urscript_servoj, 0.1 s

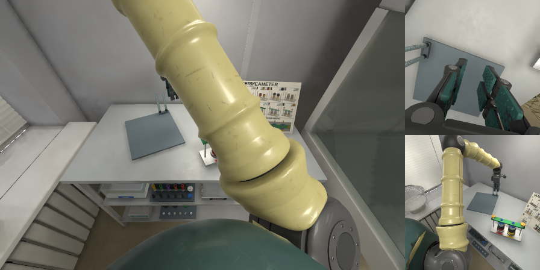R joints 133 -6 -29 89 31 -54 64, 808 -409 241, -1 0 -100, -98 17 1, 30. Torso joints 704. Head -39 45. Camera 113 -51 705, 55 -44 -71, -63 -78 0
servoj([2.3188, -0.1087, -0.5062, 1.5505, 0.5416, -0.9425, 1.1108])
rq_move(187)
set_torso([0.704])
set_head([-0.6774, 0.7917])

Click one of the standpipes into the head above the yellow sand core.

servoj([2.2462, -0.0708, -0.4927, 1.3915, 0.5114, -0.9913, 1.0901])
set_head([-0.6751, 0.7915])
